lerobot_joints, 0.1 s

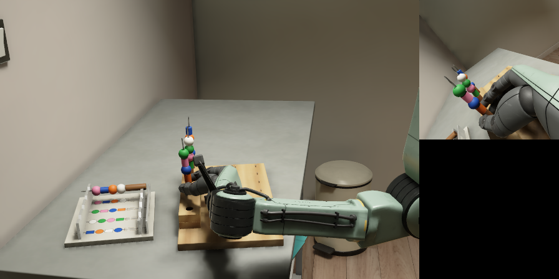R joints -2 2 99 -75 -93 158, 521 -236 72, 61 -72 -33, -77 -64 0, 12, tips 19 38 149, 31 67 151, 8 70 150, -14 48 80. Torso joints 590. Camera 587 813 567, -10 -93 -35, -99 12 -5
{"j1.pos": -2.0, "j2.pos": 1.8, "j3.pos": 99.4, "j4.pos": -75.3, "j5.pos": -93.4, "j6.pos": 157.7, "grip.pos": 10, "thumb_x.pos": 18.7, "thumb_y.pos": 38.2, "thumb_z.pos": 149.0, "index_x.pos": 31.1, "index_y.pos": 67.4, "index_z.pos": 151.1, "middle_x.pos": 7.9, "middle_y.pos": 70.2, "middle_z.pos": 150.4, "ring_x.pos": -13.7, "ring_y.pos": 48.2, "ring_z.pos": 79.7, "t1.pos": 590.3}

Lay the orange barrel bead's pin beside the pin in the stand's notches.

{"j1.pos": -2.0, "j2.pos": 1.8, "j3.pos": 99.3, "j4.pos": -75.3, "j5.pos": -93.3, "j6.pos": 157.7, "grip.pos": 0, "thumb_x.pos": 20.7, "thumb_y.pos": 53.2, "thumb_z.pos": 145.0, "index_x.pos": 30.1, "index_y.pos": 63.4, "index_z.pos": 148.1, "middle_x.pos": 7.9, "middle_y.pos": 66.2, "middle_z.pos": 147.4, "ring_x.pos": -13.7, "ring_y.pos": 48.2, "ring_z.pos": 75.7, "t1.pos": 590.3}
